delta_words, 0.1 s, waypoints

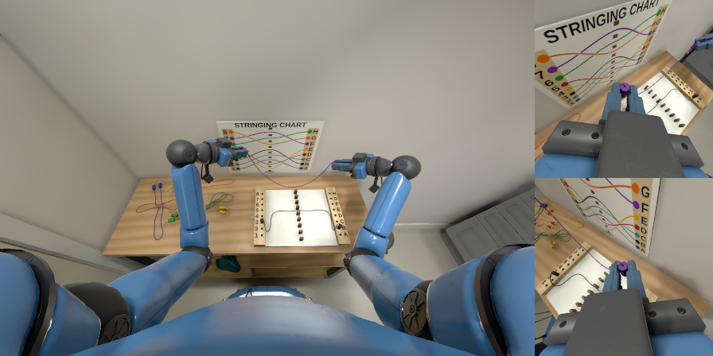R 278 536 473, -61 57 55, 67 0 74, 14. L -92 459 468, 60 54 59, 70 0 -71, 14. Base. Camera 1597, 0 80 60, 100 0 0

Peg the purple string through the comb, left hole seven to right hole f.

R right 84 down 13 near 1 tipnear 1 cw 2 close 13 L right 6 down 79 near 2 tipnear 1 ccw 1 tipleft 1 close 14 B500500500
